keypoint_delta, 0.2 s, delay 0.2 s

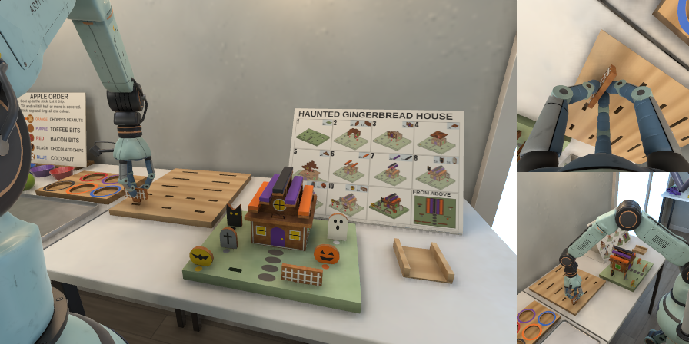R -349 310 719, -2 99 -10, 26 10 96, 7, tips 0 -13 147, 9 7 145, -9 7 145. Base. Camera 373, -1 34 94, 100 2 0

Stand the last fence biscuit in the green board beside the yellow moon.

R572480430503501511499499497t500507497i495496497m505496497
